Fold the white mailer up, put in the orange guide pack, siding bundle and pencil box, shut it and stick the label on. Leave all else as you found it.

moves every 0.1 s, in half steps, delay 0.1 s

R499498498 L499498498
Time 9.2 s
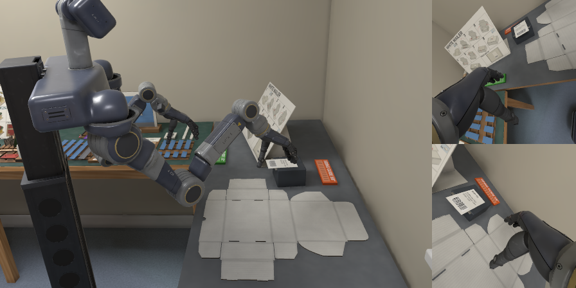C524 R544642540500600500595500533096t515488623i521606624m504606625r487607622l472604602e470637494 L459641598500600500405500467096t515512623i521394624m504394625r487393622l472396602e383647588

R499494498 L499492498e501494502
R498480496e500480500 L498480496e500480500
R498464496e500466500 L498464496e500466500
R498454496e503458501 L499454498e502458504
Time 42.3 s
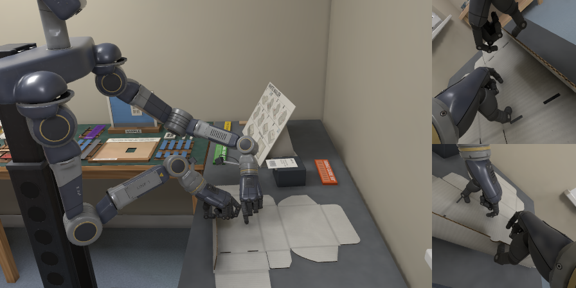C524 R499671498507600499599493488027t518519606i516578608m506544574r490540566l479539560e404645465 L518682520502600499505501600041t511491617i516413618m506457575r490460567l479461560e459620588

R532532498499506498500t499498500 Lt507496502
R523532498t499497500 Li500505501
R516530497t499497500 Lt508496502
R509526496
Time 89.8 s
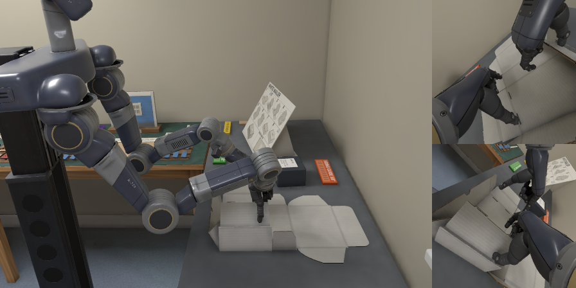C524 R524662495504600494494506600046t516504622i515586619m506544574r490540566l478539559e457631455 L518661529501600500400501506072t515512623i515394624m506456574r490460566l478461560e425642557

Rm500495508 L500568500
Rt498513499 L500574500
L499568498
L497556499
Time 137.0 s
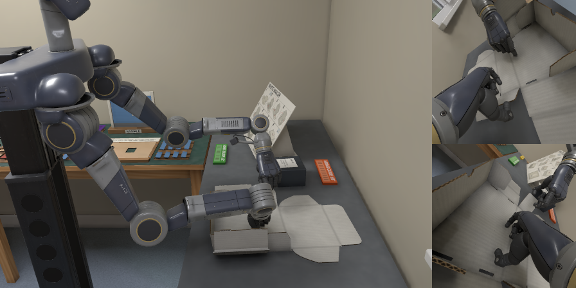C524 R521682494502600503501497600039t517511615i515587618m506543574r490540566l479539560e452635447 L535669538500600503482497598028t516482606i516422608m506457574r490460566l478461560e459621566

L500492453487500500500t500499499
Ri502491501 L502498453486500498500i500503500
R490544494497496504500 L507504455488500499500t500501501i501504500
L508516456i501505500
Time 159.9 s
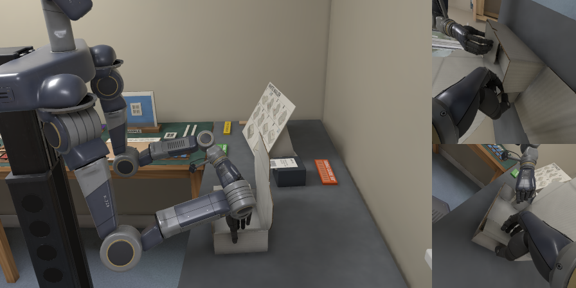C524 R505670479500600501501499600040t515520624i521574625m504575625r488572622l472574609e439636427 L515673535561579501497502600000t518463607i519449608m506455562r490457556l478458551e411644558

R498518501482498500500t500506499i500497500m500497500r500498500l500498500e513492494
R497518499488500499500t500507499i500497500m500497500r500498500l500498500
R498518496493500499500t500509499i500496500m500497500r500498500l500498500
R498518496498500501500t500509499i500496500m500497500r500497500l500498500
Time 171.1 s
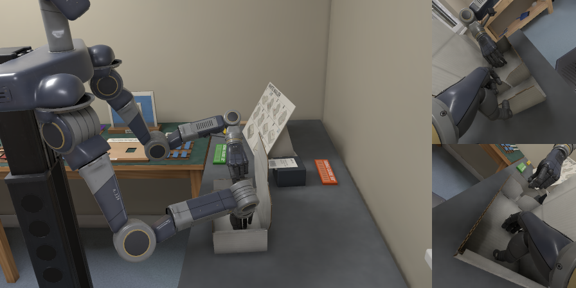C524 R508680493501600501498499600058t516510624i521583625m504582625r488583622l472586609e446635431 L508667548502599484495516598025t515479605i516422608m506456574r490460566l478461559e438636569

L502516486487500502500t499507501
Lt500508501
Lt501504500
Lt501503500
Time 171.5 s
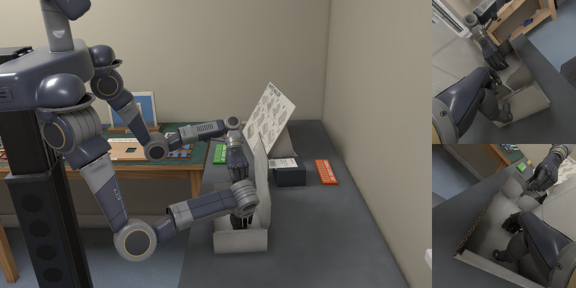C524 R508680494500600501497499600058t516509624i521583625m504582625r488583622l472586609e446635431 L508669547501598478495522597031t515485607i516422608m506456574r490460566l478461559e437636569

hold
Lt501501499
Lt501500499
L503504496t501499499
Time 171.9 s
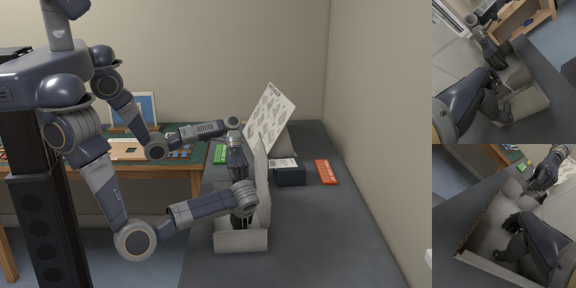C524 R508680494500600501497499600058t516509624i521583625m504582625r488583622l472586609e446635431 L508669547501598478495522597032t515486607i516422608m506456574r490460566l478461559e437636569

hold
Lt501499499
L501502497
hold
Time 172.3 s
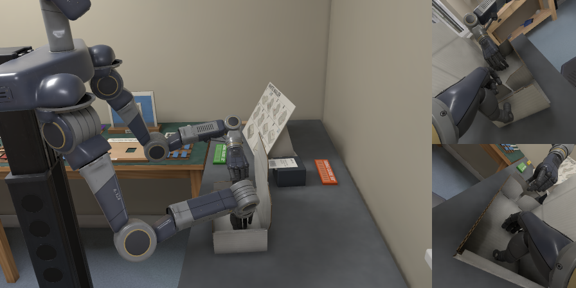C524 R508680494500600501497499600058t516509624i521583625m504582625r488583622l472586609e446635431 L508669547501598478495522597031t516485607i516422608m506456574r490460566l478461559e437636569

Lt500500499
Li501504500
L501502502t499500500
L501504506504500500500i501505500
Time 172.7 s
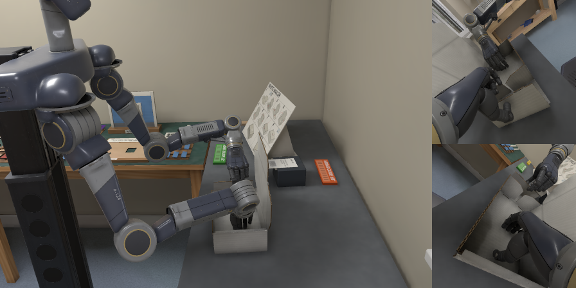C524 R508680494500600501497499600058t516509624i521583625m504582625r488583622l472586609e446635431 L508669547501598478495522597029t516484607i517425608m506456574r490460566l478461559e437636569

L502506508507500501500i500505500
L502506508507500501500t501499500i500501499
L502506508507500501500t500495499i500503498m500500499r500500499l501500499
L502504508507500501500m500500498r500500498
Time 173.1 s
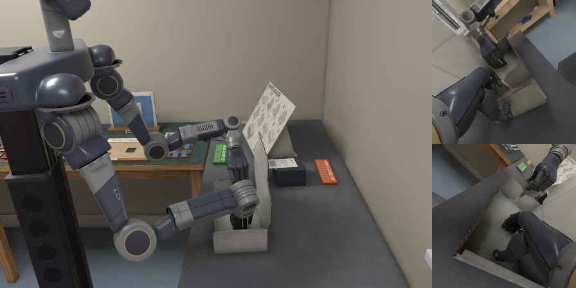C524 R508680494500600501497499600058t516509624i521583625m504582625r488583622l472586609e446635431 L508670549501599483495517598026t516483607i517429607m506456574r490460566l479461559e437636570

L502504508509500500500t501495499i501504499m500500497r500500498l500499498
L502504508512500501500t501495499i501504500m500500497r500500497
L502506508513500500500t501495499i501504500m500500497l500499498
L504506509513500500500t501494499i500504499r500499498l500500498
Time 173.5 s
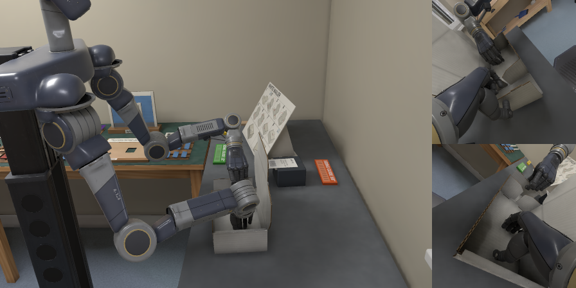C524 R508680494500600501497499600058t516509624i521583625m504582625r488583622l472586609e446635431 L508671552501600492495508599018t516478606i518434606m506456570r490460562l478460557e437636570

L503506507514500502500t501494499i500505499
L502506508516500501500t501494499i501505499m500500499r500499499
L502506508515500499500t501494499i501505499m500500499l501500499
L503504507511500499500t501493499i501505499m500500499r500500499
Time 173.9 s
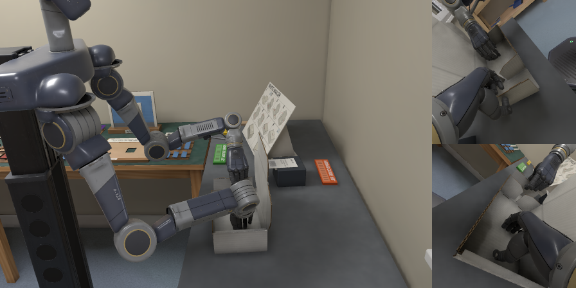C524 R508680494500600501497499600058t516509624i521583625m504582625r488583622l472586609e446635431 L508672554500600503494497600008t517471604i519440605m506456569r490458561l479460555e438636570

Lt501493499i501506499m500500499l500499499
L502502499503500501500t501493498i501506499m500500499r499500499
Lt500493498i500505499m500499498r499499498l500499499
Lt500494498i500504499l500500498
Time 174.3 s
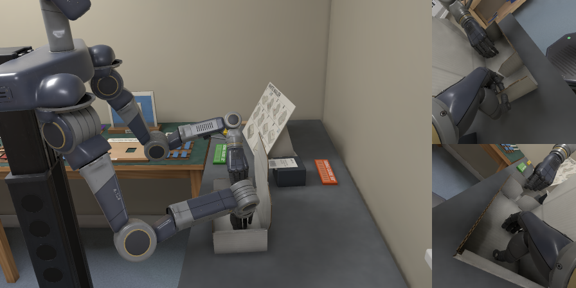C524 R508680494500600501497499600058t516509624i521583625m504582625r488583622l472586609e446635431 L508672555500600506494494600000t518464604i520447604m506456567r490458560l478459554e438636570

Lt501492497i501506499
Lt501491497i501507498m500500499r500500499
Lt501490496i501508497
Lt501488494i502509495
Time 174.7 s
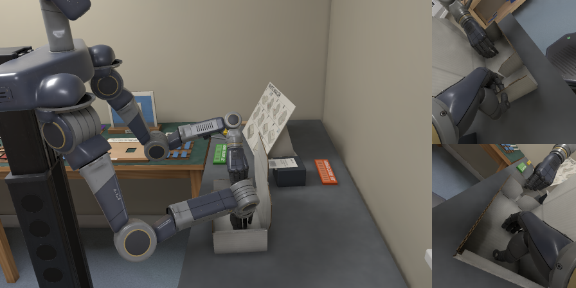C524 R508680494501600501497499600058t516509624i521583625m504582625r488583622l472586609e446635431 L508672555500600506494494600000t518463605i520448605m507455565r490458558l478459553e438636570

Lt501487493i501511494m500500499r500500499l501499500
Lt501487493i501511494
Lt502486492i502512493r500499499l500499499
L503502496t502485491i502513492m500500499
L503498488507500501500t502484490
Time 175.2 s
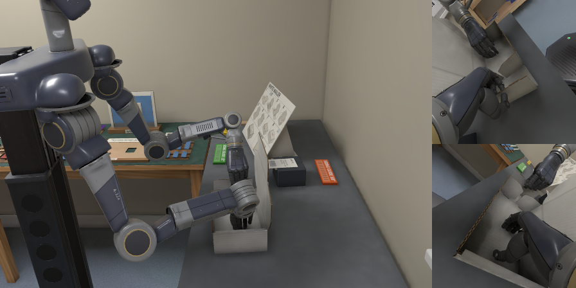C524 R508680494501600501497499600058t516509624i521583625m504582625r488583622l472586609e446635431 L508672555500600506494494600000t518463606i520449606m507455564r490457557l478458552e438636570

L501492475516500501500i503513491r500500499
L503484463522500500500
L503476459524500500500
L504468456524500500500
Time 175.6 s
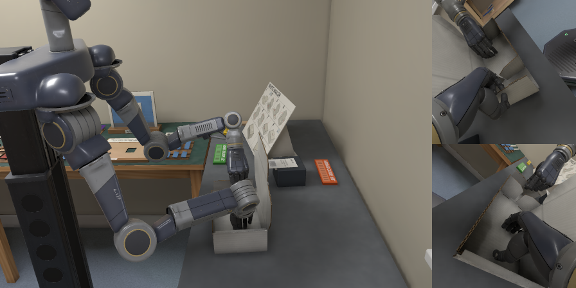C524 R508680494500600501497499600058t516509624i521583625m504582625r488583622l472586609e446635431 L508670551499599516494484599000t517463606i519448607m507455564r490457557l478458551e438636569

L502464453520500500500t503483490i504514489m500499499
L503464450514502502500
L503468450512502501500
L502474448509500500500
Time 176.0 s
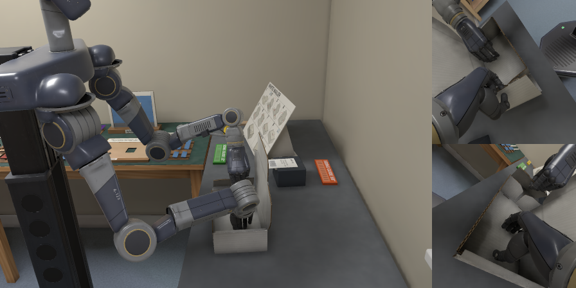C524 R508680494501600501497499600058t516509624i521583625m504582625r488583622l472586609e446635431 L508661542499595532494468594000t517463606i519448608m507455563r490457556l478458551e444633565

L503480445507500501500
L503488450505502502500
L503494459
L502500477
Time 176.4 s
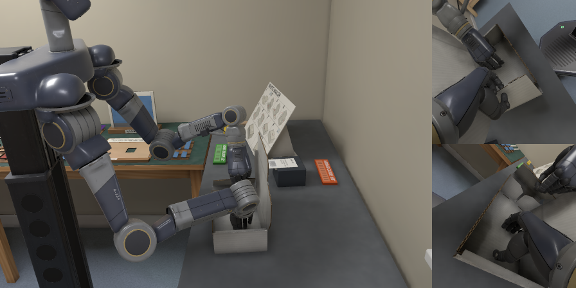C524 R508680494501600501497499600058t516509624i521583625m504582625r488583622l472586609e446635431 L508657532500593538494462592000t517463605i519448608m507454563r490457556l478458551e448631562

hold
L501504497
Lt503484491i504515487
hold
L501504502t502488494i503512491
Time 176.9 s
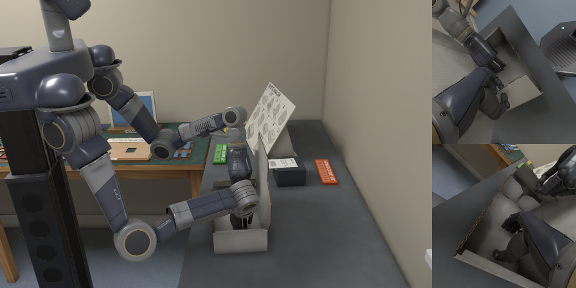C524 R508680494501600501497499600058t516509624i521583625m504582625r488583622l472586609e446635431 L508656530500593538494462592000t517463605i519448608m507454563r490457556l478458551e448631561

L500500520494500501500t501496498i501505497
L500498538486500502500t500501500i500499500
L500498551479500501500t500502500i500498500
L500494560476500500500t501500500i500499500
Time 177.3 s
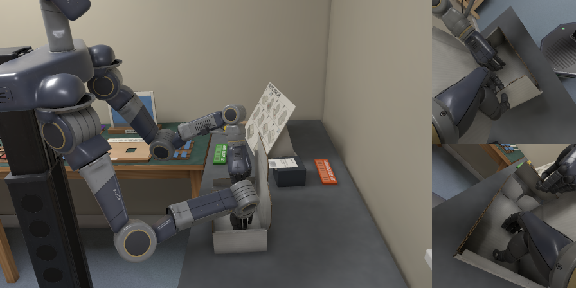C524 R508680494500600501497499600058t516509624i521583625m504582625r488583622l472586609e446635431 L508656535499595531494469595000t517464605i519447608m507454563r490457556l478458551e445633564

L501474564469500499500t500501500i499498500
L503458567461502501500t500504500i499495500m500500501r500500501
L498462585461500501500t499513500i498485500m500500502r500502504l500500503
L489478603465500501500t498519504i497478500m500502507r500501503l501502505e488490559
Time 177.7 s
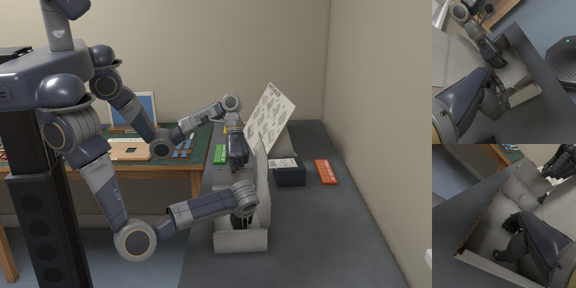C524 R508680494501600501497499600058t516509624i521583625m504582625r488583622l472586609e446635431 L508649549500600505495495600004t517468605i518443608m507455563r490458557l478458552e444632571

L484492607471500500500t497517510i497475510m500502507r500503504l500501503e479486577
L485500603476500500500t497514511i498483510m500501507r500502504l501502504e479484577
L489502578480500500500t499507506m500500505e484484559
L492502553487500502500t499504502r500500502l501501503e488486541
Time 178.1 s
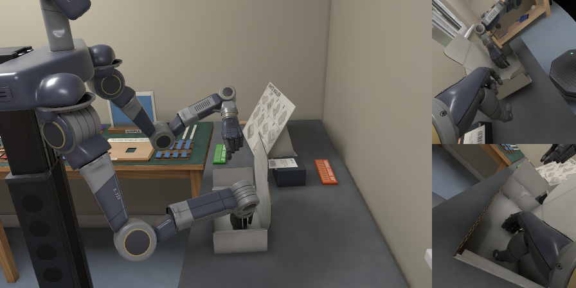C524 R508680494501600501497499600058t516509624i521583625m504582625r488583622l472586609e446635431 L504647569501599485495515599036t514488615i515416617m507457571r490461562l478460556e440630583

L496502524494500501500r500500502e493490523
L501502506t501501500e499498507
Lr500499501l500500501e502500499
Lr500499501
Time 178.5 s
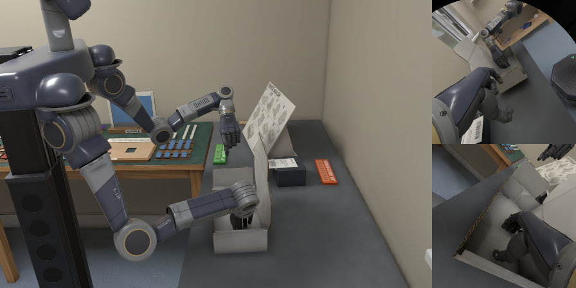C524 R508680494501600501497499600058t516509624i521582625m504582625r488583622l472586609e446635431 L503648577501598479494521598041t514492617i515414618m507456574r490461565l479461559e439628589

L503500496
hold
Lt500501501i500499501m500500501
Lt501505504i502494505m499499512
Lt503511506i505487507m498486535
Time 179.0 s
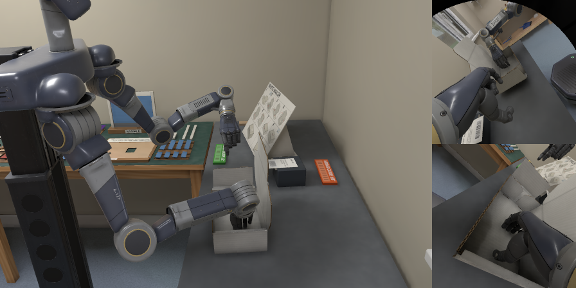C524 R508680494501600501497499600058t516509624i521583625m504582625r488583622l472586609e446635431 L503648577501598479494521598043t515493618i515413619m507457575r490460566l479461560e439628589

Lt501515505i505487505m499463546
Lt497514502i506491502m501443535
Lt499508500i504495500m502455514
Lt499504499i503497499m501473501
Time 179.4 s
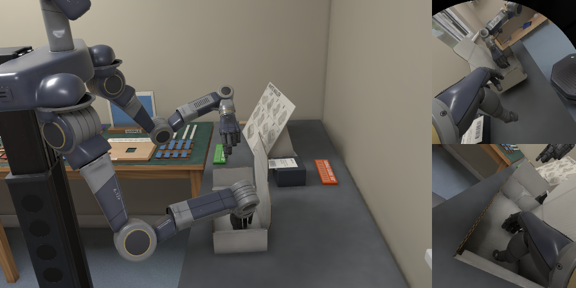C524 R508680494500600501497499600058t516509624i521583625m504582625r488583622l472586609e446635431 L503648576501598479494521598092t515510623i522397625m506410626r490460566l479461560e439628589

Lm500490499
Lt500501500
hold
hold
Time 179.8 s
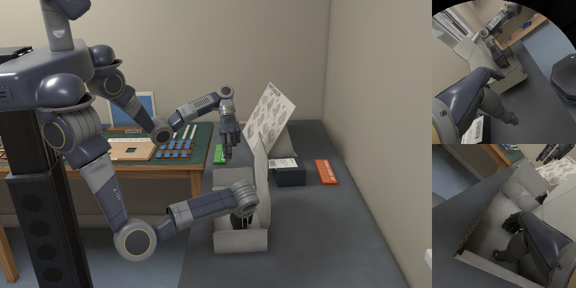C524 R508680494500600501497499600058t516509624i521583625m504582625r488583622l472586609e446635431 L503648576501598479494521598096t515513623i523399626m506394625r490460566l479461560e439628589

hold
L503524492498500501500t500499500i500498499m500501500e488502508
L503548488496500500500t500494502i501500500m500503500r500500499l500500499e479504512
L502560486494500501500t500497501m500503500r500500501l501500500e481510502
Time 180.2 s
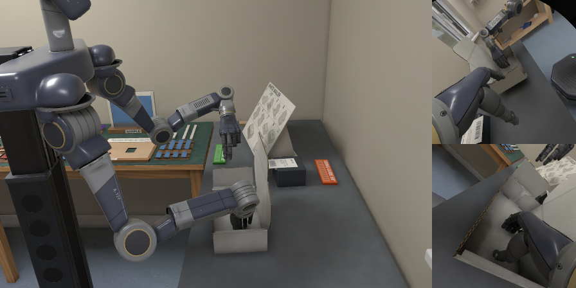C524 R508680494500600501497499600058t516509624i521583625m504582625r488583622l472586609e446635431 L503651575500598478494522597096t515511623i523400626m506394625r490460566l479461560e437628590

L501562484493500499500t500494501i500500499m500505500e489512490
L502558481491500500500i500500499m500505500r500500501
L502548481489500501500t500495500i500503499m500505500
L501532475487500500500t500496500i500503498m500505500
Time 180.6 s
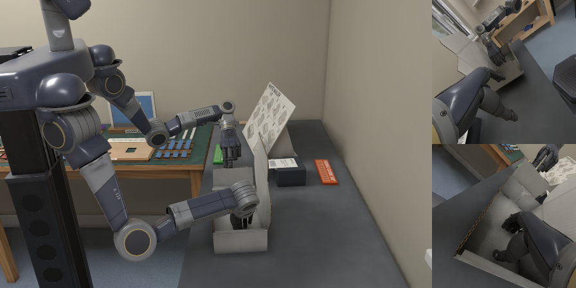C524 R508680494500600501497499600058t516509624i521583625m504582625r488583622l472586609e446635431 L503664572500596472495528596087t515505625i523404627m506400625r490460566l479461560e435630588

L503518470484500499500t500496500i500503498m500505500
L502508466482500500500t500497500m500505500
L503500463482500500500t500495500m500502500r500500499
L502496462482500500500t500489501i500504501m500505500r500500497l500500498
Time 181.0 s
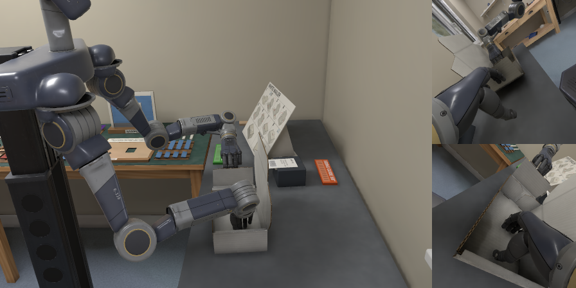C524 R508680494500600501497499600058t516509624i521583625m504582625r488583622l472586609e446635431 L503667565501591459495541591078t516500625i524407625m506407625r490460566l479461560e435632585

L502494462482500500500t500481500i500509501m500509500l500500497
L503494459480500500500t500480499i500510500m500511499r500500497
L502494457480500500500t500488498i500507499m500508499r500500497l501500497
L502494457480500500500t499508499i501500499m500501500r500500502l500500502
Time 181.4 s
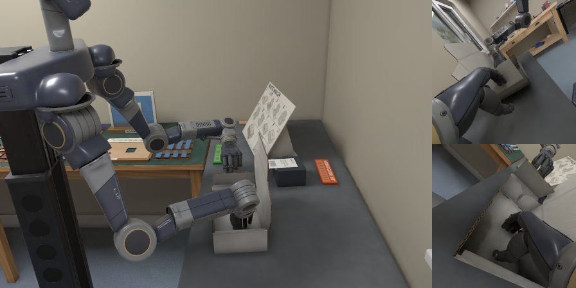C524 R508680494501600501497499600058t516509624i521583625m504582625r488583622l472586609e446635431 L503665557501585448495552585051t516482625i523416626m506415625r490460563l479461557e435633582

L503496454480500500500t499508500i501502500m500503501r500500504l500500503
L503498450485500501500
L504500447489500501500
L504500447498500501500
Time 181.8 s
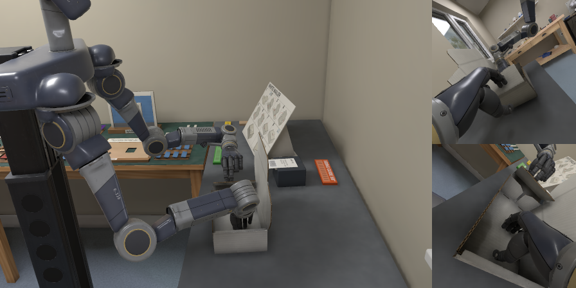C524 R508680494501600501497499600058t516509624i521583625m504582625r488583622l472586609e446635431 L504663546501577436495564576050t515486624i524421625m506421625r490460566l479461559e434635577

L503502450509500500500i500499500m501499500
L502502453521500499500
L502502457529500501500m501498500
L502504466534500502500
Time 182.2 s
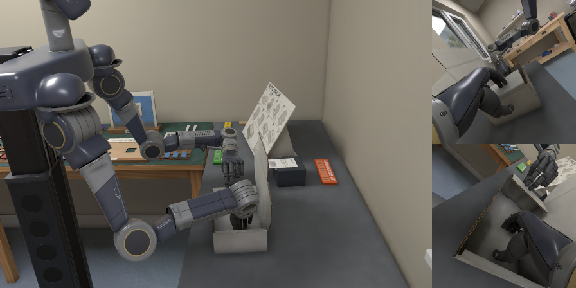C524 R508680494501600501497499600058t516509624i521583625m504582625r488583622l472586609e446635431 L504663536501583444495556582050t515486624i524420625m507421625r490460566l479461559e432637574

L502508477536500501500
L503510483538500500500t501494500i499503500m499503500r500500499e500500504
L503510488538500500500t501491500i499505500m499505500r500500497l500499498e503498507
L503512492538500500500t501492500i500503500m499503500l500500498
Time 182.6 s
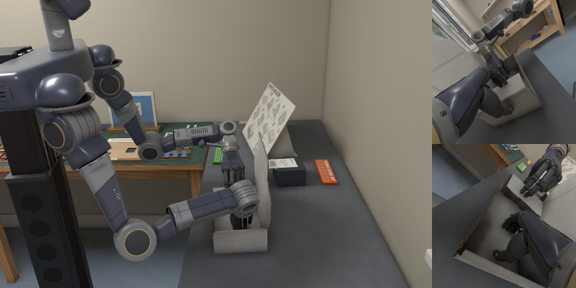C524 R508680494501600501497499600058t516509624i521583625m504582625r488583622l472586609e446635431 L504665532501595469495531595049t515485624i523422625m507421625r490460566l479461559e432637574

L503514492533500500500t500493499i500502499m500503499l500500498
L502512495521500501500r500499498l500500498
Li500501500m500502500
Lr500499498l500499498
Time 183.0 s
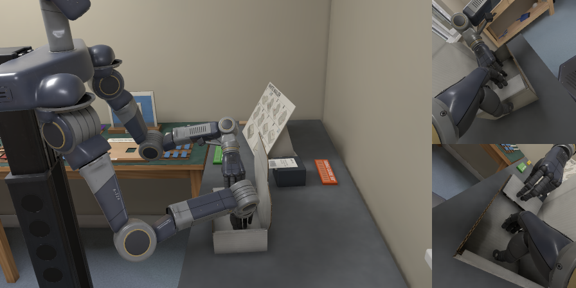C524 R508680494501600501497499600058t516509624i521583625m504582625r488583622l472586609e446635431 L504667532501599488495512599043t515482624i523424625m506423624r490460562l479461556e433637574

Lr500500497
Lt499498500i500499500m500500501r499499498l500499498
L503504496500500500500t499497500m500501500l501500500
L503510496512500501500t500495500i500501500r500500501
